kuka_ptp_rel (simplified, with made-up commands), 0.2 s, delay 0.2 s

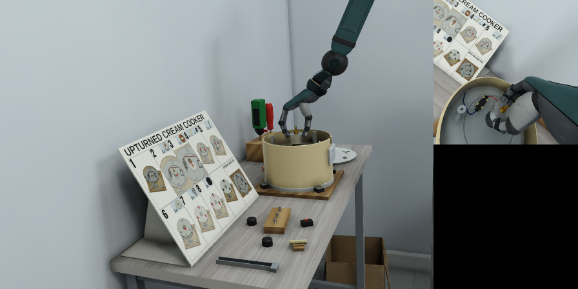R joints 74 31 124 -13 13, 221 -487 164, 14 1 -99, 9 -100 0, 35, tips 15 21 124, 24 71 125, 6 71 125. Torso joints 720. Base. Camera 1490 23 499, -82 -52 -25, -51 86 -10

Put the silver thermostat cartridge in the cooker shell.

PTP_REL {A1 0.00, A2 1.82, A3 -0.29, A4 -1.67, A5 0.24}
GRIP(19.7)
